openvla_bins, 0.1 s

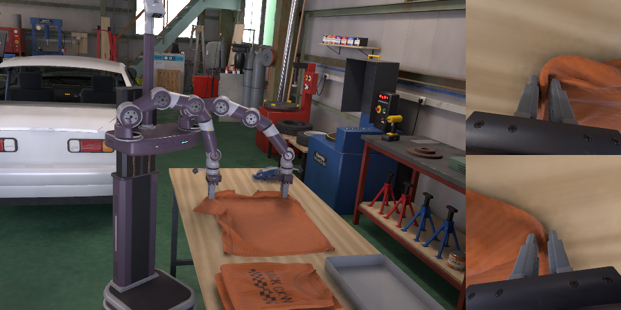R -112 210 2225, -7 96 27, -24 -28 93, 19. L 272 211 2316, -7 96 27, 23 28 -93, 19. Base. Camera 1654, 7 -96 -27

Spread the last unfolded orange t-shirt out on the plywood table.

128 128 129 129 128 128 75 128 127 129 128 126 128 76 128 128 128
